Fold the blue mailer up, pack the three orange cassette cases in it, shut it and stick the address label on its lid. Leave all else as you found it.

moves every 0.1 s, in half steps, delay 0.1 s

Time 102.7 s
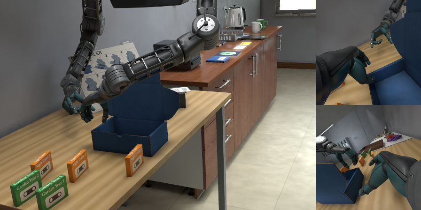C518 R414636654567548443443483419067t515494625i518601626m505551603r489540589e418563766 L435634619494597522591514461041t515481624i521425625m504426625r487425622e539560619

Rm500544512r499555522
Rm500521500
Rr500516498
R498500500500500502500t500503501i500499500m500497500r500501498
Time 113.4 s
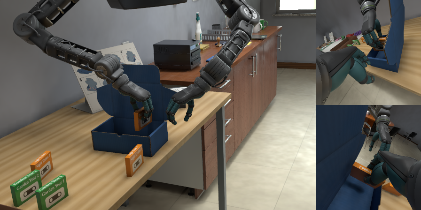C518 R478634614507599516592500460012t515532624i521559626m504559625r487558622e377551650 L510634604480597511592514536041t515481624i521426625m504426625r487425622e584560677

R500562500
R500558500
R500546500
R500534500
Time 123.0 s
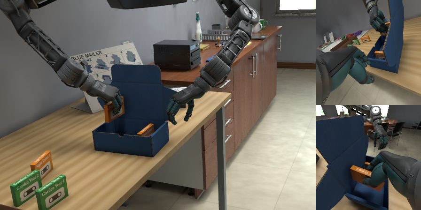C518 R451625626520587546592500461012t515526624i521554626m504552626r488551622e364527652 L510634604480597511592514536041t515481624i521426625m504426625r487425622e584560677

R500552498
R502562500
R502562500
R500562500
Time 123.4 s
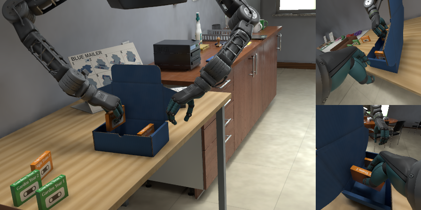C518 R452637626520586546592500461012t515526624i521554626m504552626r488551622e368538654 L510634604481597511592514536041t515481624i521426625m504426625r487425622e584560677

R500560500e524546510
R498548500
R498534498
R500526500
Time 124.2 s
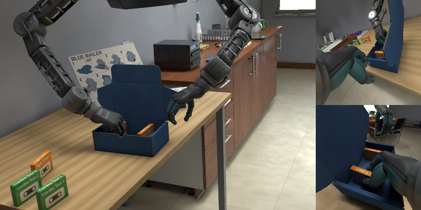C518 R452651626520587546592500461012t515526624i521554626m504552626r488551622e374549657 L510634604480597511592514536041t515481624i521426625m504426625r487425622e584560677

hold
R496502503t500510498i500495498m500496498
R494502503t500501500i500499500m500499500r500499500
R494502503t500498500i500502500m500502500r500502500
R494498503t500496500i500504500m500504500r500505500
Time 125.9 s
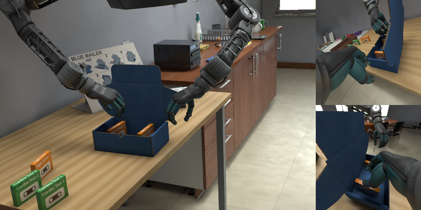C518 R450627626519587546592500461033t515523624i521571625m504571625r487571622e364528650 L510634604480597511592514536041t515481624i521426625m504426625r487425622e584560677

R475456380492494503500e508486454
R456466388494494503500e508488462
R439472393494494503500e507496472
R430478396494494501500e508500474
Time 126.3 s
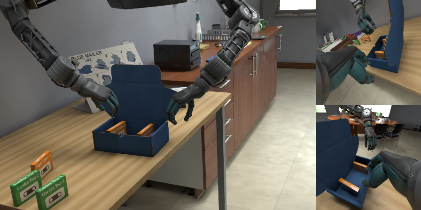C518 R445619604516589543594500465033t515523624i521571625m504571625r487571622e366525643 L510634604480597511592514536041t515481624i521426625m504426625r487425622e584560677

R422482400492494501500
R417484405492494503500
R410488412494494503500
R405490417494494503500e519514466
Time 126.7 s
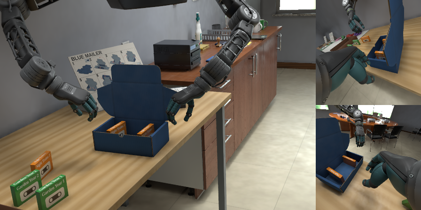C518 R426615579513591538595499470033t515523624i521571625m504571625r487571622e369528636 L510634604480597511592514536041t515481624i521426625m504426625r487425622e584560677

R398494426492494503500e521516466
R390498440492492503500e522518472
R386506477494494503500
R394512508496496503500
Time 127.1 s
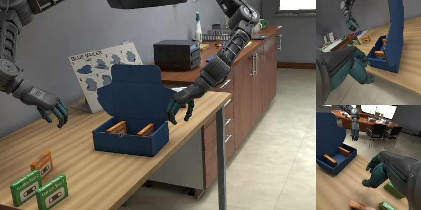C518 R403614565510593534597499474033t515523624i521571625m504571625r487571622e372531631 L511634604480597511592514536041t515481624i521426625m504426625r487425622e584560677

R432512516
R479506506498498502500
hold
R500500500500500502500
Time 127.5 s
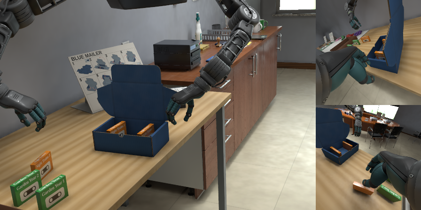C518 R391615567509594533597499476033t515523624i521571625m504571625r487571622e372531632 L510634604480597511592514536041t515481624i521426625m504426625r487425622e584560677

hold
R500510500e500508498 L500510500e500510500
R502526500e500524500 L500526500e500526500
R502542500e502542500 L500542502e498540500
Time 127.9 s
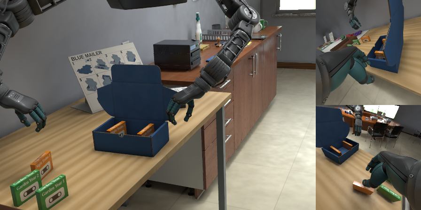C518 R391616567508594533597500476033t515523624i521571625m504571625r487571622e372531632 L511635604480597511592514536041t515481624i521426625m504426625r487425622e584561677

R500550500e504550499 L500550500e496544501
R500550500e504550499 L500550500e496546501
R500546500e502544500 L500546500e498544500
R500536500e498536500 L500536500e502540500
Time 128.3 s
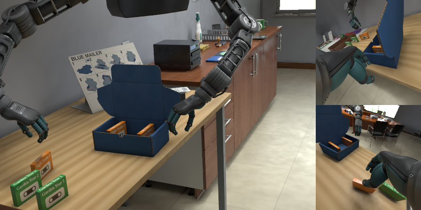C518 R391626567508594533597500476033t515523624i521571625m504571625r487571622e373542632 L511645604480597511592514537041t515481624i521426625m504426625r487425622e583570677

R500520498e494522501 L500520498e508528499
hold
hold
hold
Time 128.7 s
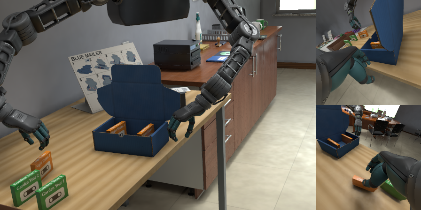C518 R391631567508594533597500476033t515523624i521571625m504571625r487571622e372547632 L510650604480597511592514536041t515481624i521426625m504426625r487425622e584576677

hold
R500506500
R500530498500498500500
R502558498500496500500
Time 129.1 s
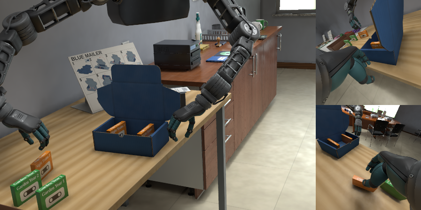C518 R391632567508594533597500476033t515523624i521571625m504571625r487571622e372547631 L510650604480597511592514536041t515481624i521426625m504426625r487425622e584576677

R504568499
R504564499
R500556498
R500548498
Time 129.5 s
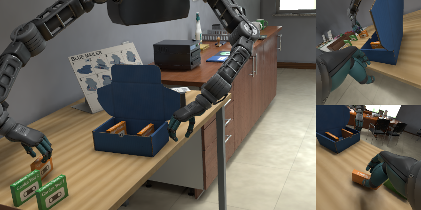C518 R392646567508594534597500477033t515523624i521571625m504571625r487571622e382560627 L510650604480597511592514536041t515481624i521426625m504426625r487425622e584576677

R500530500
hold
hold
R500500498500498500500
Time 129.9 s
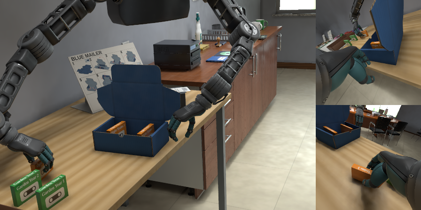C518 R392651567508594534597500477033t515523624i521571625m504571625r487571622e385562625 L511650604481597511592514536041t515481624i521426625m504426625r487425622e584576677

hold
hold
Rt500505500i500496500m500496500r500495500
hold
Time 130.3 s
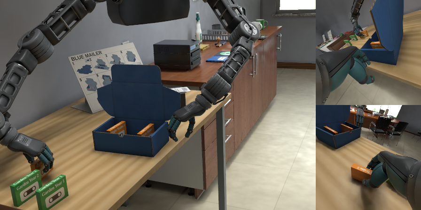C518 R392651566508594534598500478033t515523624i521571625m504571625r487571622e386563625 L511650604480597511592514536041t515481624i521426625m504426625r487425622e584576677

Ri500496500m500495500r500495500
Rt500504500i500496500m500495500r500495500
Rt500504500i500496500m500495500r500495500
Ri500496500m500495500r500495500
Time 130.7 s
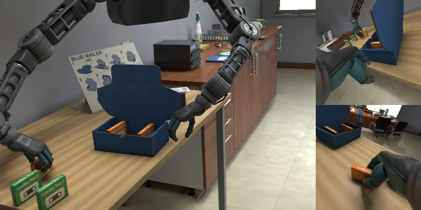C518 R392651566508594534598500478023t515528624i521566625m504566625r487565622e386563625 L510650604480597511592514536041t515481624i521426625m504426625r487425622e584576677

Rt500504500i500496500m500495500r500495500
Rt500504500i500496500m500495500r500495500
Rt500499500i500496500m500499500r500494500
Rt500502500i499500500r500499500
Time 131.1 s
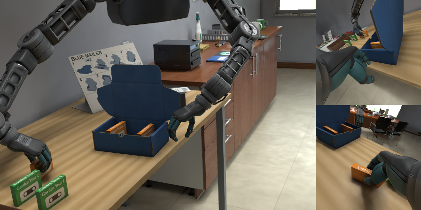C518 R392651566508594534598500478015t515531625i521561625m504560626r487559622e386562625 L510650604480597511592514536041t515481624i521426625m504426625r487425622e584576677

Rt500509497i499497499m500498499r500498499
Rt501517495i499495498m500496498r500498499
Rt501519494i500491497m500495498
hold
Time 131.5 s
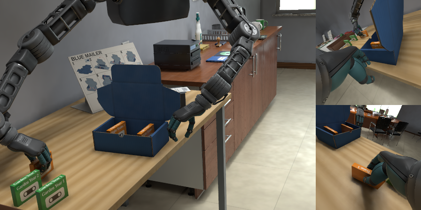C518 R392651566508594534598500478013t516532624i520561625m504560625r487558622e386562625 L510650604480597511592514536041t515481624i521426625m504426625r487425622e584576677

Ri500490497m501495498r501497499
hold
Rt500516494
hold
R500496500
R500472500
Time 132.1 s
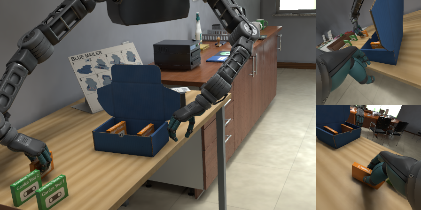C518 R392651566508594534598500478012t516533624i521561625m504559625r488557622e386563625 L510650604480597511592514536041t515481624i521426625m504426625r487425622e584576677

R498444500
R496418501
R502404498e445424524
R522404486500502500500e457424509
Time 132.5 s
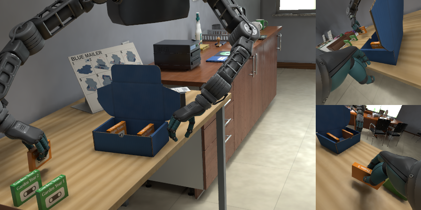C518 R392638567507594533598500478012t516533624i521561625m504559625r488557622e378556629 L510650604480597511592514536041t515481624i521426625m504426625r487425622e584576677

R545414478500504500500e473440498 L500500500
R579438486500506498500e480452503
R606460504500508498500t499516495
R616478527502508500500
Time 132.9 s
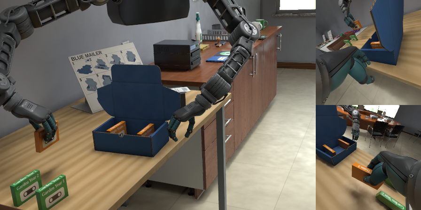C518 R407621564508594533597500474012t516533624i521561625m504559625r488557622e370539631 L510650604480597511592514536041t515481624i521426625m504426625r487425622e584576677

R615484543500508500500
R611490558500508498500
R607494567500508498500e487502533
R604496574500506498500e490502526
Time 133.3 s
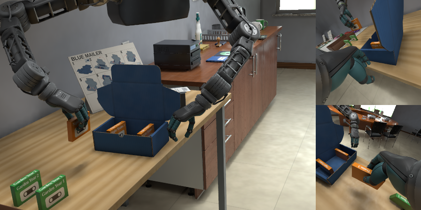C518 R432619576510594533595501469012t516533624i521561625m504559625r488557622e367537636 L511650604480597511592514536041t515481624i521426625m504426625r487425622e584576677

R601498578500506498500e493510528
R596502585500508498500e493520532
R592506590500508498500e496514523
R584510597500506500500e497520527
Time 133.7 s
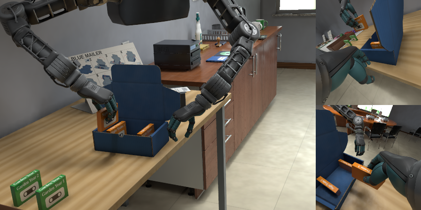C518 R451619591512594532594500465012t516533624i521561625m504559625r488557622e365538641 L510650604480597511592514536041t515481624i521426625m504426625r487425622e584576677

R572512601500506500500e498518525
R551522609500506498500e493510532
R529530611
R511520575t498516494i500490496
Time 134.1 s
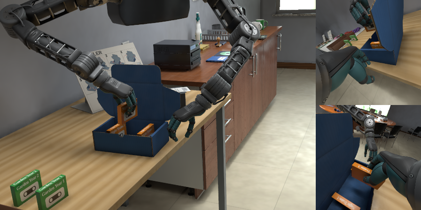C518 R464623614513594531592500461012t516533624i521561625m504559625r488557622e365541646 L511650604480597511592514536041t515481624i521426625m504426625r487425622e584576677

hold
R500500500
hold
R500504500
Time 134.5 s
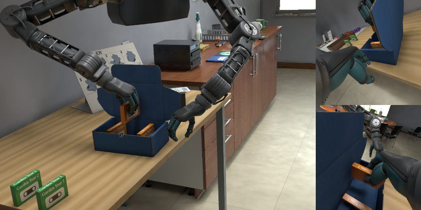C518 R465625620513594531592500461012t516533624i521560625m504559625r488557622e364542650 L510650604480597511592514536041t515481624i521426625m504426625r487425622e584576677

R498526498
R497548494
R499560496
R500562500
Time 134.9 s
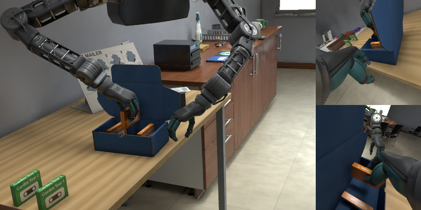C518 R465632620513594531592500461012t516533624i521560625m504559625r488557622e365544648 L510650604480597511592514536041t515481624i521426625m504426625r487425622e584576677

R500562500
R500560500
R500548500
R498534500
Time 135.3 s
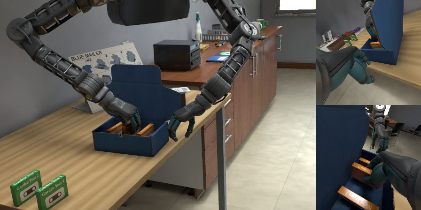C518 R465645620513594532592500461012t516533624i521560625m504559625r488557622e369554650 L510650604481597511592514536041t515481624i521426625m504426625r487425622e584576677

R498526498
R500522500
R502514500
hold
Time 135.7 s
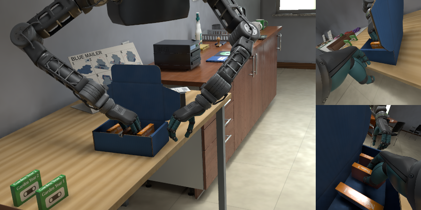C518 R465651620513594532592500461012t516533624i521560625m505559625r488557622e371558652 L510650604481597511592514536041t515481624i521426625m504426625r487425622e584576677

hold
Rt499513496i499493498m500497499 L539488512507466507500t500498500i500502500m500502500r500502500
Rt499505499i500497500m500499500r500499500 L579476525515432514500t501493499i500503500m500501500
Rt500499500i500501500m500501500r500501500 L608474549515422516500t500498500i500502500m500501500
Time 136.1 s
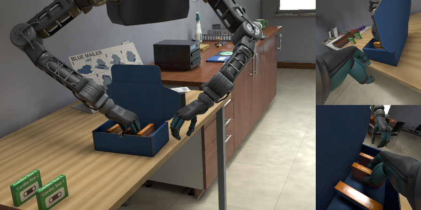C518 R465651619513594531592500461012t516532624i521560625m504559625r488557622e371559652 L515648605476596511584516552039t515480624i521426625m504427625r487426622e588576680

R501498504t500497500i500503500m500503500r500503500 L608476565513428514500t501491499i500504500m500502500
R496480501t500496500i500505500m500505500r500505500 L604478575513436514500t500501500i500500501m499500500
R500458500t500492500i500509500m500511500r500509499 L603480580512440512500t500502500i500499500
R500442498t500494500i500507500m500509500r500510499 L601484582512442512500t499505501
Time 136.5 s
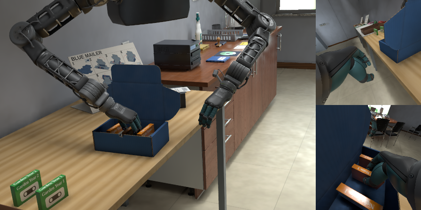C518 R465648620513594531592500461020t516529624i521564625m504563625r488561622e370557651 L538643619462593503545515588032t516475624i521429626m504428625r487427622e609573707

R498432500r500509500 L598486587512442512500
R498422500t499499500e479438483 L596488587512442512500
R500420500 L590492588512440512500e505454625
R502446502 L575500583512440512500e494458609
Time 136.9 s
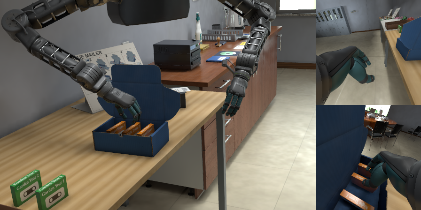C518 R465632619513594531592500461032t515523624i521570625m504571625r488571622e366546648 L559639637455589493502509600037t515479624i521427625m503427625r487427622e616565736

L560506577512442512500e484468594
L545508563510452509500e482476574
L524506534505472505500e488488539
R500500498
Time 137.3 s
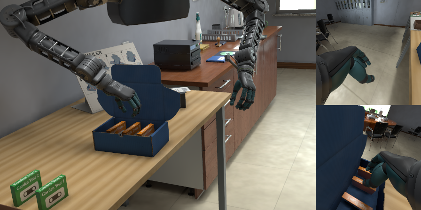C518 R465628620513594531592500461032t515523624i521570625m504571625r488571622e364541647 L570640652453587482465500594037t515479624i521427625m503427625r487427622e614557757

hold
L500502500
Re499506508
Re502528534
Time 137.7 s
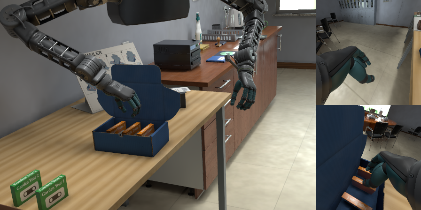C518 R465628620513594531592500461032t515523624i521570625m504571625r488571622e364541647 L571640651453586481463500593037t515479624i521427625m503427625r487427622e613557758

Re506548556
Re511554563
R500500500e517556564
Re521554561
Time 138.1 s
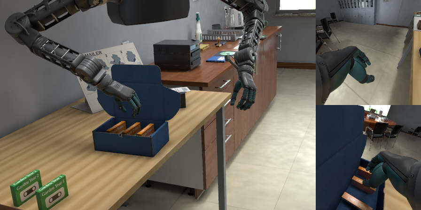C518 R465628620513594532592500461032t515523624i521570625m504571625r488571622e366550657 L571640652453586481463500593037t515479624i521427625m503427625r487427622e613557758

Re527554560
R502498500e532554557
Re536552557
R500500498e542550554
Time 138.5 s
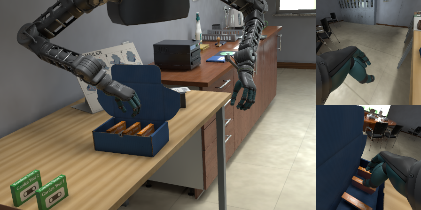C518 R465628620513594532592500461032t515523624i521570625m504571625r488571622e371561670 L571640651453586481463500593037t515479624i521427625m503427625r487427622e613557758

Re545548551
Re549548548
Re552546546
Re542532531
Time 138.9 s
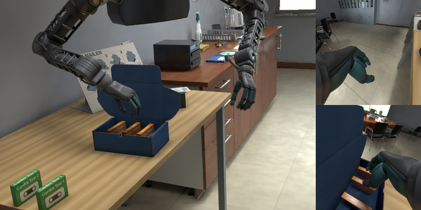C518 R465628620514594532592500461032t515523624i521570625m504571625r488571622e381572682 L571640651453586481463500593037t515479624i521427625m503427625r487427622e613557758

hold
R500500498
hold
hold
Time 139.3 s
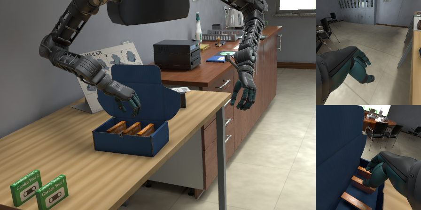C518 R465628619513594532592500461032t515523624i521570625m504571625r488571622e386576686 L571640651453586481463500593037t515479624i521427625m503427625r487427622e613557758

hold
Le493506505
Le480516516
Le468526524
Le462530527
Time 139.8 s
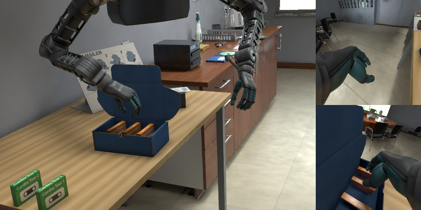C518 R465628619513594532592500461032t515523624i521570625m504571625r488571622e386576686 L571640651453586481463500593037t515479624i521427625m503427625r487427622e611558760

Le458532526
Le454532526
Le448534525
L500500500e439538525
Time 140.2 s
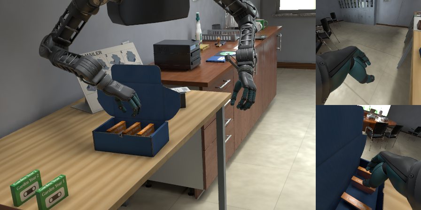C518 R465628619513594532592500461032t515523624i521570625m504571625r488571622e386576686 L571640651453586481463500593037t515479624i521427625m503427625r487427622e603565765

Le433540522
Le426542519
Le433536513
hold
